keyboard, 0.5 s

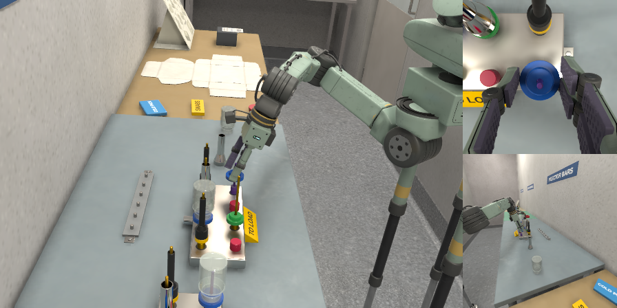R 55 618 1071, -35 94 0, 0 0 100, 45. Base. Camera 715, 3 47 88, 100 -7 0

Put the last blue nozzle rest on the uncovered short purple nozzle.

> f22 x9
